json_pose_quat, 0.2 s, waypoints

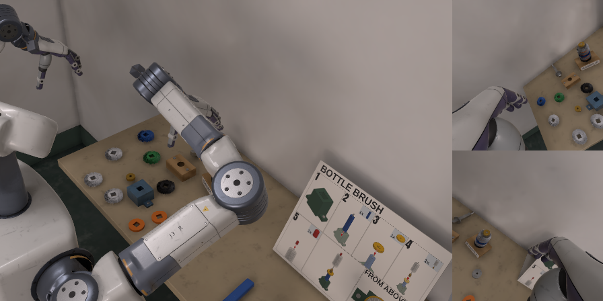R 518 59 1213, 0 0 -100, 100 0 0, 96, tips 15 -12 123, 21 106 124, 4 106 125, -13 107 122, -28 104 102. L 387 483 1201, 0 0 -100, -100 0 0, 96, tips 15 12 123, 21 -106 124, 4 -106 125, -13 -107 122, -28 -104 102. Base. Camera -150 -835 2116, 50 57 -65, 77 -64 3
{"right": {"position": [0.518, 0.059, 1.213], "rotation": [0.001, -0.707, -0.707, 0.000], "gripper": 0.096, "thumb": [0.015, -0.012, 0.123], "index": [0.021, 0.106, 0.124], "middle": [0.004, 0.106, 0.125], "ring": [-0.013, 0.107, 0.122], "little": [-0.028, 0.104, 0.102]}, "left": {"position": [0.387, 0.483, 1.201], "rotation": [0.000, 0.707, -0.707, 0.000], "gripper": 0.096, "thumb": [0.015, 0.012, 0.123], "index": [0.021, -0.106, 0.124], "middle": [0.004, -0.106, 0.125], "ring": [-0.013, -0.107, 0.122], "little": [-0.028, -0.104, 0.102]}, "base": [0.000, 0.000, 0.000]}

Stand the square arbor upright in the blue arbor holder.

{"right": {"position": [0.517, 0.059, 1.214]}, "left": {"position": [0.387, 0.483, 1.202]}, "base": [0.000, 0.000, -0.004]}
